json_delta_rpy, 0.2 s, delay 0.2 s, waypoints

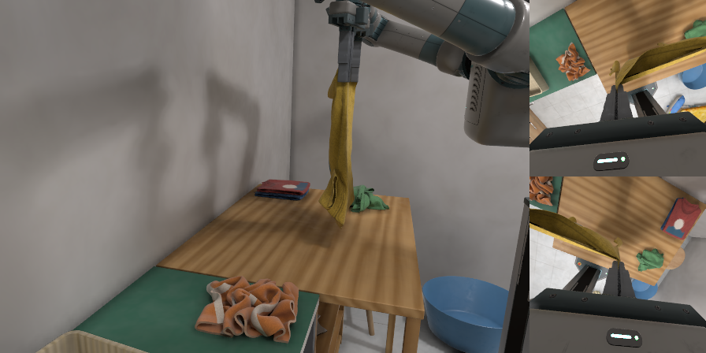R 442 -160 1255, 1 0 -100, 24 -97 0, 3. L 444 106 1257, 1 1 -100, -25 -97 -1, 3. Base. Camera 334 1135 1254, 28 -93 -24, -96 -29 1

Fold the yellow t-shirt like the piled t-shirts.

{"right": {"position": {"x": -3.9, "y": 0.0, "z": 5.4}, "rotation": {"roll": -0.1, "pitch": 0.3, "yaw": 0.4}, "grip": 0.00}, "left": {"position": {"x": -4.6, "y": 0.1, "z": 5.0}, "rotation": {"roll": -0.2, "pitch": 0.2, "yaw": -0.4}, "grip": 0.00}, "base": {"forward": 0.0, "left": 0.1, "turn_left": 0.0}}
